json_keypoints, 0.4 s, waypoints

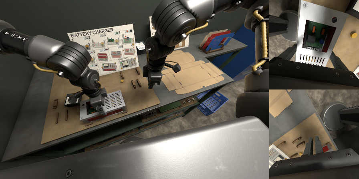R 390 -148 168, 0 0 -100, -98 19 0, 9. L 372 115 91, 1 0 -100, 99 15 1, 106. Base. Head -11 55. Camera 122 -14 544, 56 -11 -82, -19 -98 0
{"right": {"points": [390.5, -148.5, 287.7, 404.7, -151.2, 167.7, 376.2, -145.7, 167.8]}, "left": {"points": [371.3, 115.3, 211.5, 434.1, 124.5, 91.8, 309.9, 105.4, 91.2]}, "base": [0.0, 0.0, 0.000], "head": [-0.192, 0.960]}

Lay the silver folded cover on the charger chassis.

{"right": {"points": [391.3, -147.9, 287.3, 405.7, -150.6, 167.2, 376.7, -145.1, 167.3]}, "left": {"points": [370.4, 115.5, 211.8, 435.4, 125.0, 92.2, 306.9, 105.2, 91.5]}}
